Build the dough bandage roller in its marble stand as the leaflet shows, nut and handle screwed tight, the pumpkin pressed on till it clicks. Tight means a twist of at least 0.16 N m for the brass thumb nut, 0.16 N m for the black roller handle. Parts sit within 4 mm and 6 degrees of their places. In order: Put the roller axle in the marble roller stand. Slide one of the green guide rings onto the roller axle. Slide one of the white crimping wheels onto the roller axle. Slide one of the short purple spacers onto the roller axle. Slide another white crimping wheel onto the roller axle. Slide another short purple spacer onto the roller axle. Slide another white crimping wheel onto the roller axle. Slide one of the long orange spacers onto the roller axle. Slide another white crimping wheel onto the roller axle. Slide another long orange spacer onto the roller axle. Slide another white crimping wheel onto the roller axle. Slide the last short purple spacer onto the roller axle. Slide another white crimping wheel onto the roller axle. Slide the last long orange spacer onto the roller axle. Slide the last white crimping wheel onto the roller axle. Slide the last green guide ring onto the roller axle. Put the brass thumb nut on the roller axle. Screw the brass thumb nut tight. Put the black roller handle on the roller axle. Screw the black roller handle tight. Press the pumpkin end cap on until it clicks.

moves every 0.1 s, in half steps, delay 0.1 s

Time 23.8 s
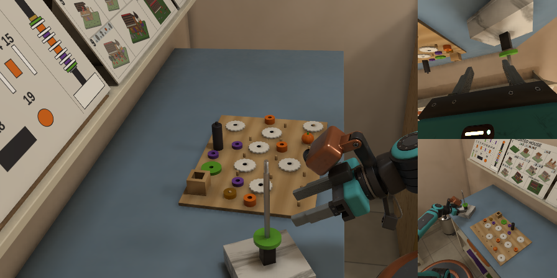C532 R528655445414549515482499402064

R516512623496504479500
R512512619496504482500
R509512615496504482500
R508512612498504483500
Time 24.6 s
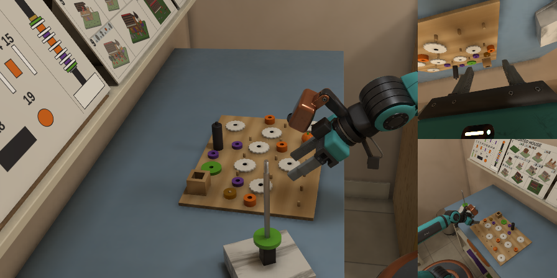C532 R531660484428568515479499402064

R508522621497506480500
R509528624497506477500
R509534619496504479500
R509544603497504480500
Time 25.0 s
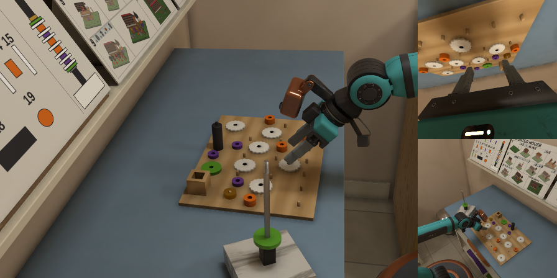C532 R533663504436576515476499403064

R508548580498504483500
R505550549
R502542524499502493500
R502528508
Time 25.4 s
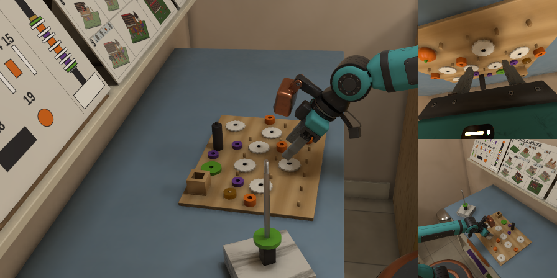C532 R533671516443581514475499403064

hold
hold
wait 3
R501498498
hold
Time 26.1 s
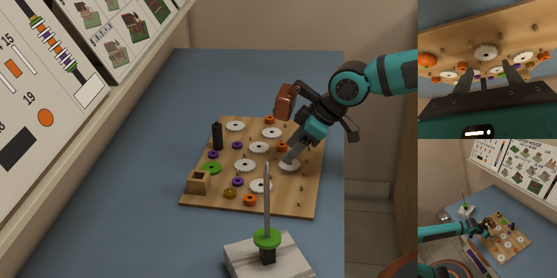C532 R533674517444582515475500403064

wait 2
R501504498
R501512498
R499524497
R501530498
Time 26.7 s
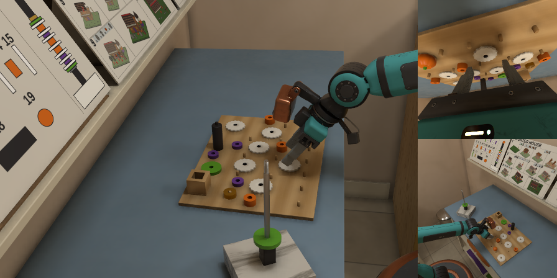C532 R533675516444582515475500403064

R501530498
R503528499
hold
R500508500
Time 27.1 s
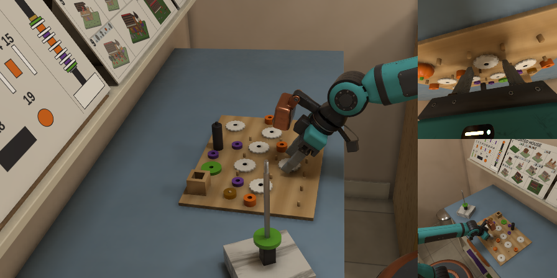C532 R533680516444582514475500403064

hold
R501498498501500498460
R503498499501500498460
R503498499500500500460
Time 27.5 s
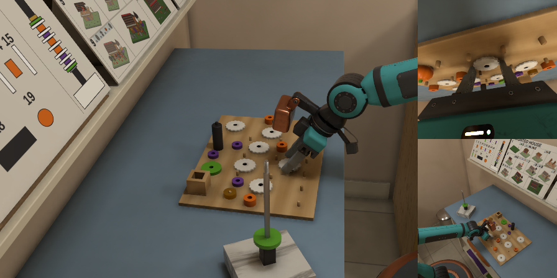C532 R533681516445582515475500403053

R502498501500500500490
R502498501500500500490
R502498501500500500490
R501498498
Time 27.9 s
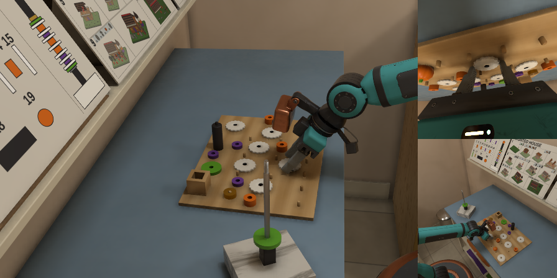C532 R533681516445582515475500403053

hold
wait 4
R502476501
R502450497
R496420479500498500500
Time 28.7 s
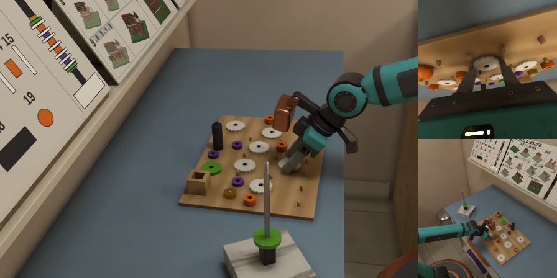C532 R533680516445582515475500403053

R490402456
R483396431
R481394416500498500500
R478398408499496502500
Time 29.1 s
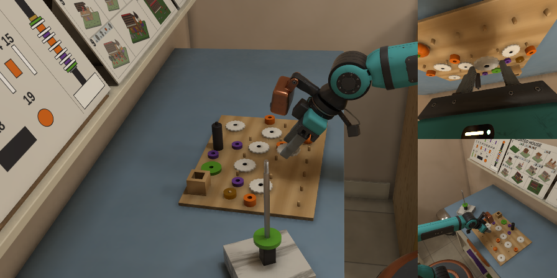C532 R531664509445582515475501403053

R476400404
R475402401497496501500
R476404400498496499500
R474404399498496499500
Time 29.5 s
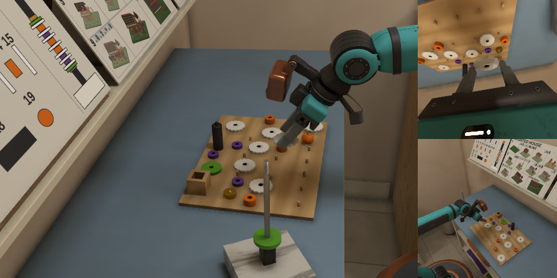C532 R527648493444582514477500403053

R474406399498496499500
R474406399497496501500
R475406397499496502500
R473408396499496502500
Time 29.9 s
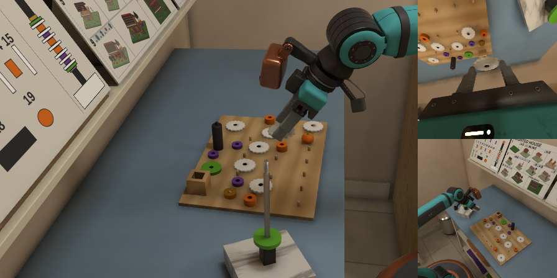C532 R523632476444582512479500402053

R473410393500496500500
R472418390498494499500
R472424386
R472442379
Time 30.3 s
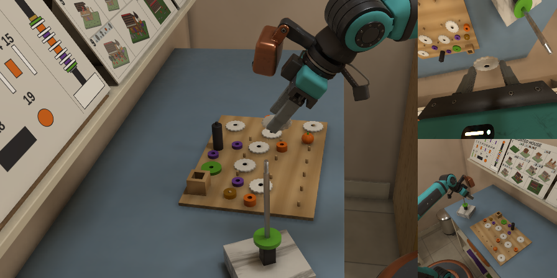C532 R519618459444582511481501402053

R469458375500496500500
R470486385
R474506399
R483520424
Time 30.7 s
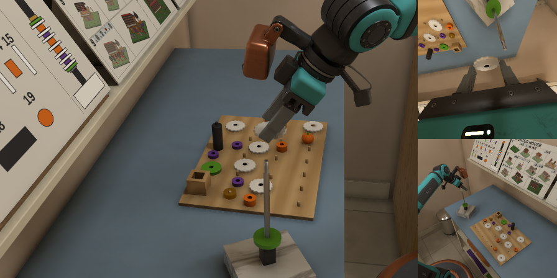C532 R514611439444582511482501402053

R489520446497498501500
R494514469
hold
hold
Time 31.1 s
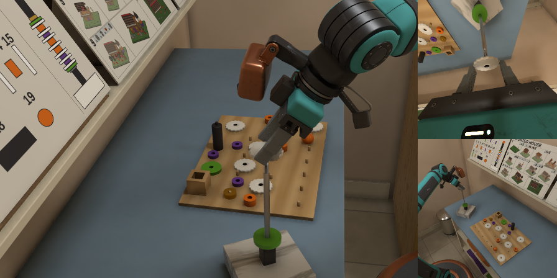C532 R512615430444582510483500401053

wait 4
R503498502
hold
hold
R503502502
R503508502
R503516502
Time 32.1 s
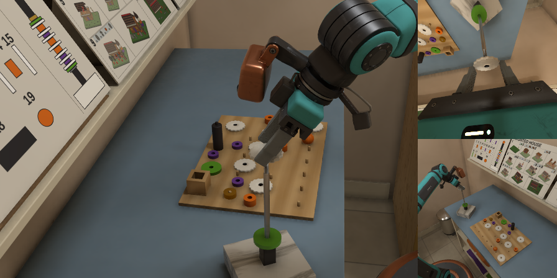C532 R512615430444582509483500401053

R503524502
R502530501
R502530501
R503530499
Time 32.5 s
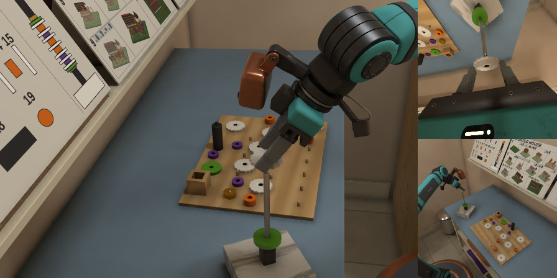C532 R512619430444582509483500401053

R503528499
R503526499
R502522501
hold
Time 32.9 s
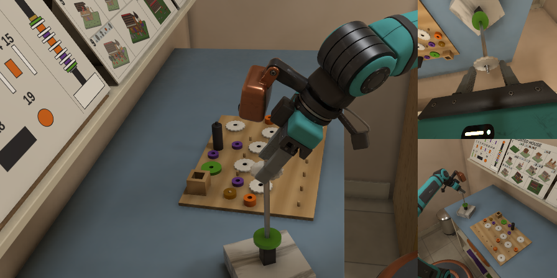C532 R512624430444582509483500401053

R502506501
hold
hold
R504500500502500505508
R504504500504500514500
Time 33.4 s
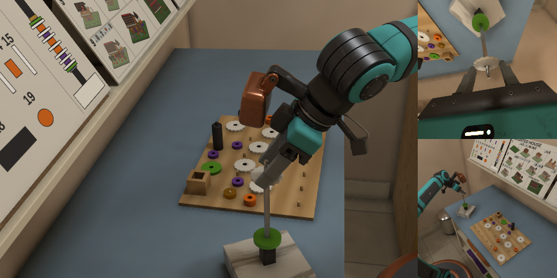C532 R512626430444582509483500401053

R503510502505500524500
R503514502507500533500
R503520502507500541508
R504524500509500546500
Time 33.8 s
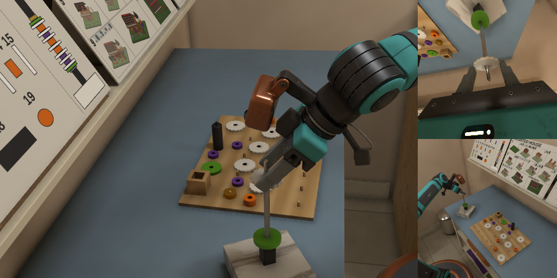C532 R512628430435575511483500401053

R503530499508500548500
R503534499508500548500
R503544499506498542500
R504554497506498535500
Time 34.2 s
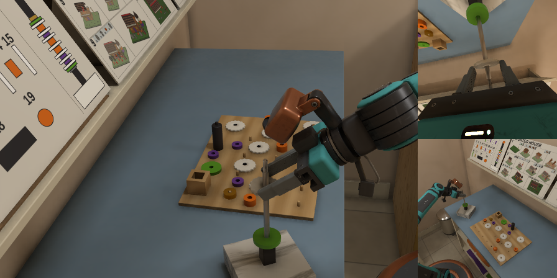C532 R512632430418555515483500402053

R505562498503498523500
R504568500
R503572499
R502572501
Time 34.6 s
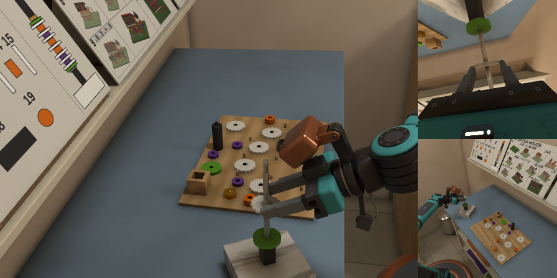C532 R512642430410541515484500401053

R503564499
R502554501
R502538501
R502526501
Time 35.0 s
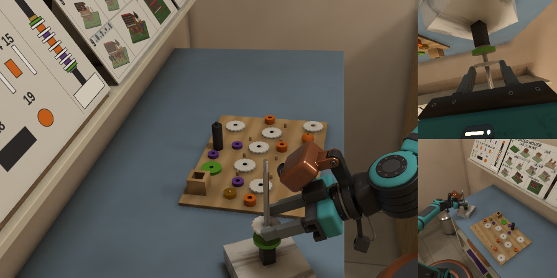C532 R512654430410540515483500401053

R502512501
hold
hold
R502500501
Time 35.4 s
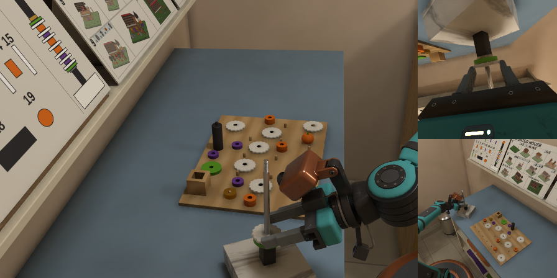C532 R512657430410541515484500401053

hold
hold
hold
R502498501500500500515
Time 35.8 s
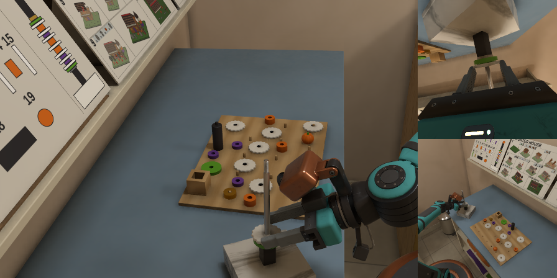C532 R512657430410541515484500401053

hold
hold
hold
R503498499
R515492497
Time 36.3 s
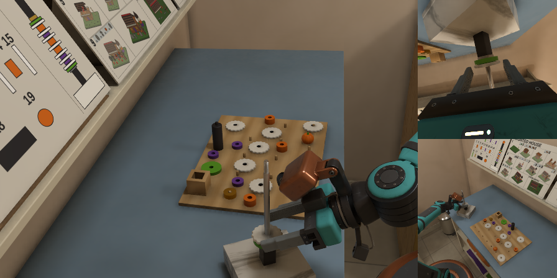C532 R512657430410541515484500401068

R535484494
R556474511499500497500
R570468535498502495500
R558474573499502490500
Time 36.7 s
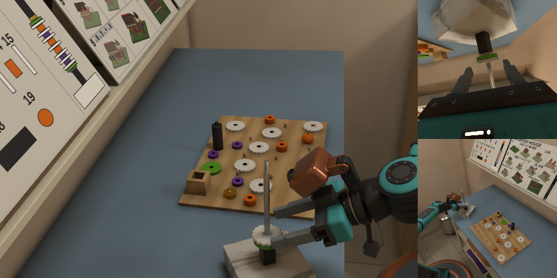C532 R518655430410541515483500401068

R534486604497502485471
R506500625498502483500
R490506629496504482500
R483508628497504485500
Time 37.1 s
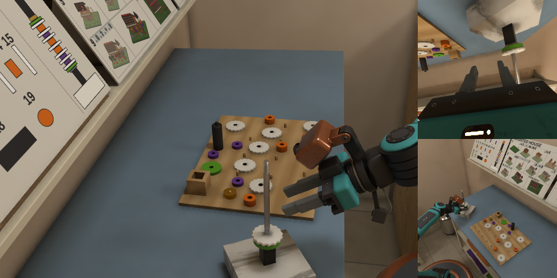C532 R523653447414549515482500402039

R478510625497504485500
R478512625497504485500
R475512626497504485500
R474512628497504485500
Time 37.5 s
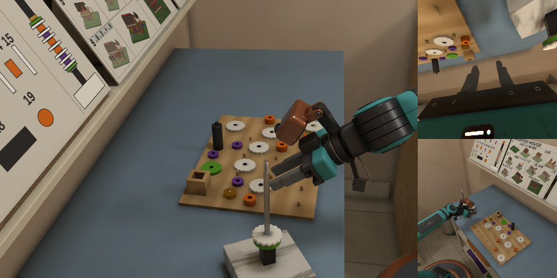C532 R519655468419557516481500402039

R472512631498504483500
R472514636498504483500
R471514637498504483500
R473514638498504483500
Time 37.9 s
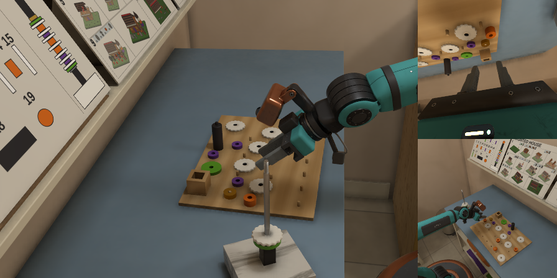C532 R514658490425565516479500402039

R472516636498504483500
R474516637496504482500
R472518636496504482500
R474522637496504482500
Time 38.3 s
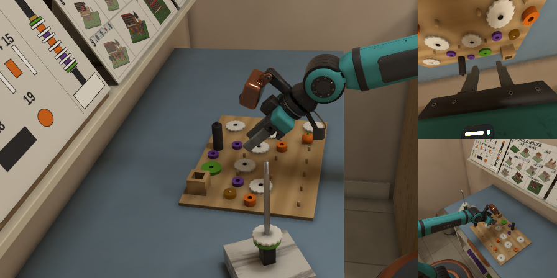C532 R509660512432572515478500403039

R474528632496504482500
R476534624498504483500
R480544606497504485500
R485548581498504487500
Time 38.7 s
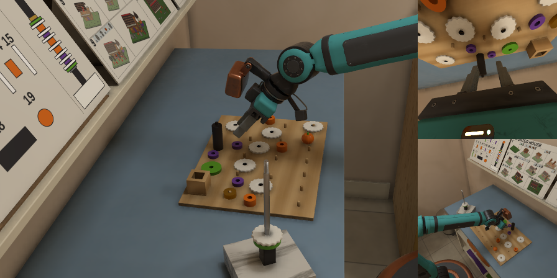C532 R505665534440579515476500403039

R492550548
R497540521500502496500
R502526505
R503508499501500498500
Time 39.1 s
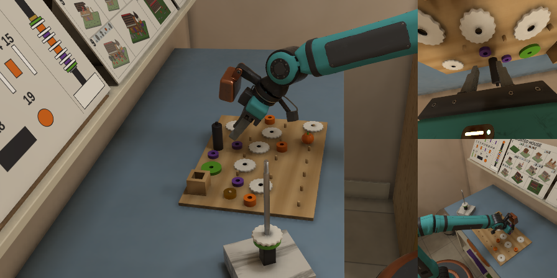C532 R503673542444582515475500403039

R501500498
R501498498
hold
hold
hold
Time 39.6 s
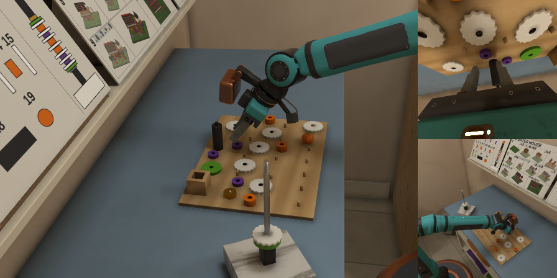C532 R503674542445582515475500403039

hold
R501498498
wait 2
R501504498
R501512498
R501522498
R501528498
R501530498
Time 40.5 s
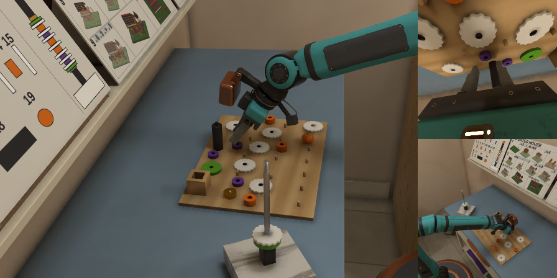C532 R503676542445582515475500403039

R501526498
R501516498
hold
hold
